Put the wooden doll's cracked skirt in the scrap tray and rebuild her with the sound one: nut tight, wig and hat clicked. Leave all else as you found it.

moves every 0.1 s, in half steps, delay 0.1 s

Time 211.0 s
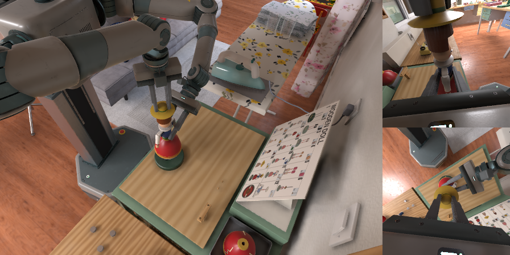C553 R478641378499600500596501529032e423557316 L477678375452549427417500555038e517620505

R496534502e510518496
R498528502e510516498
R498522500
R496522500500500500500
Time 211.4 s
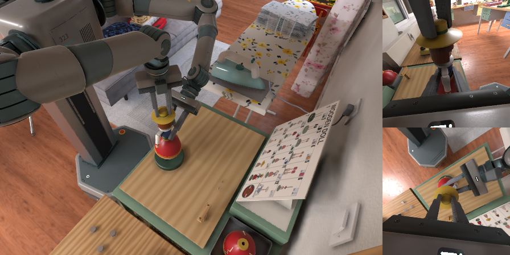C553 R478646378500600500596500529032e424559315 L477678375452549427417500555038e517620505

hold
hold
R496514500
R496508500 L498500502
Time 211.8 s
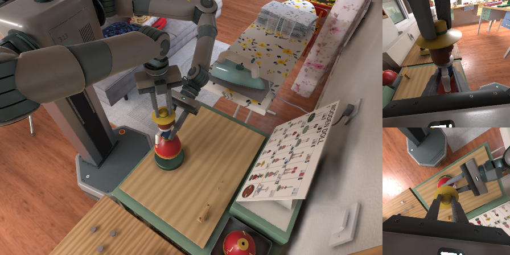C553 R479647378501600499596499529032e424560315 L477678375452549427417500555038e517620505

R496500500
R496496500
R496494502
hold
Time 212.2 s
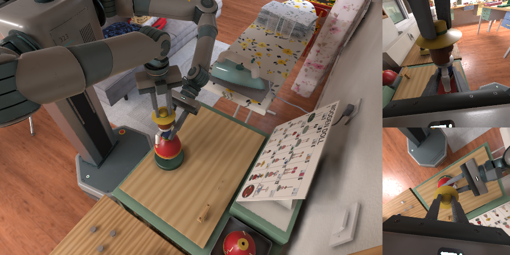C553 R479647377500600500596500529032e424560315 L477678375452549427417500555038e517620505

hold
hold
hold
hold
hold
R498498502500500500500
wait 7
R498498502500500500514 L498502502502500500518
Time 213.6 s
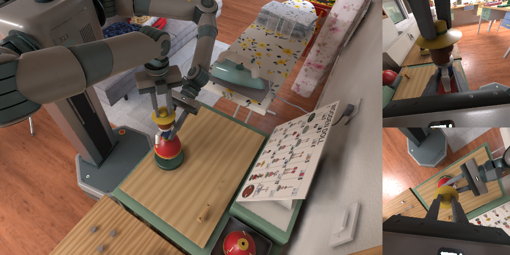C553 R479647378500600499596500529032e424560315 L477678375452549427417500555038e517620505

hold
hold
hold
R498496500 L498496502500500498503
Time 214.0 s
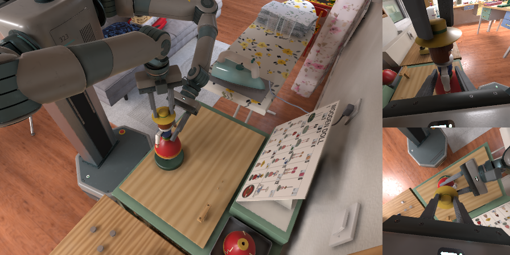C553 R479647378500600499596500529046e424560315 L477678375452549428417500555056e517620505

R496482500 L502492508
R494462500 L509484520500500500507
R492430498 L522472537
R486404495500500500518 L533460555500500500508
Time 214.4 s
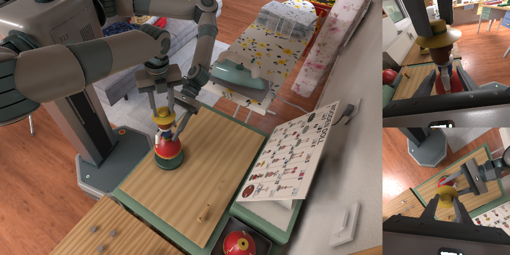C553 R478645378500600500596500529046e424559315 L478677376452550428417500555066e517619506

R467386482 L543450568
R446384468500500500529 L548442576500500500508
R426396455 L552432580
R420414450500500502506 L550424580500500500506e486468579
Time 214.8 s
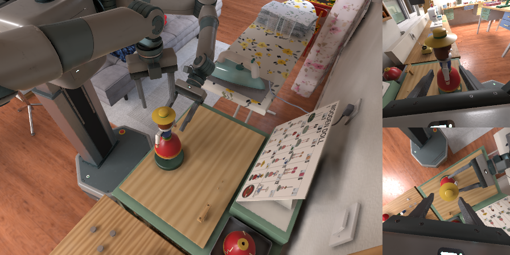C553 R475629375501600500596500529084e416552314 L484671386452550428416500555082e516616517

R430438455 L548422576
R448460468 L543428566
R471478481 L534444552
R486490493 L524460537
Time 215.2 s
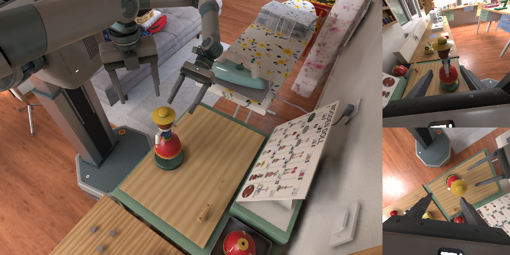C553 R464617368500600500596500529090e403549308 L492659398453550427416500555088e513611530

hold
L504488510500502500503
hold
hold
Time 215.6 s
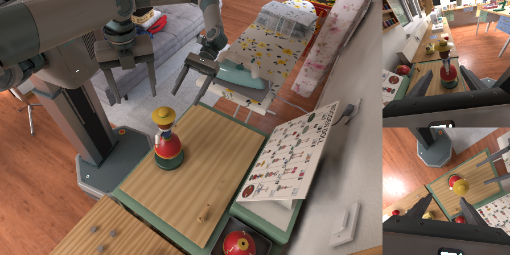C553 R462616367500600500596500529090e402549308 L495654402452550428416500555089e512609534

L496498500
hold
hold
hold
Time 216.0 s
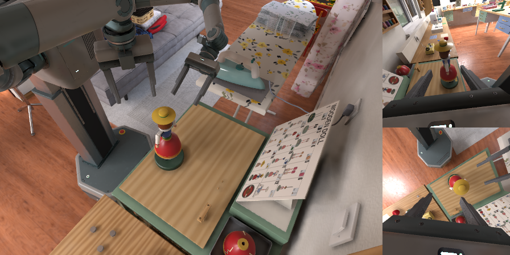C553 R462616367500600500596500529090e402549308 L495654402452550428417500556091e512609534

hold
hold
hold
hold
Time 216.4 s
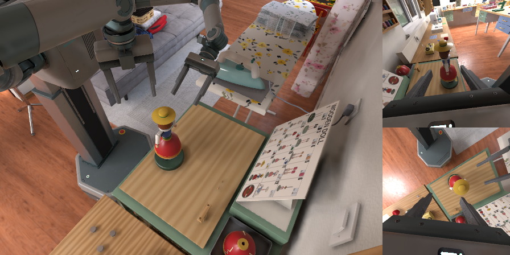C553 R462616367500600500596500529090e402549308 L495654402452550428417500556091e512609534

done
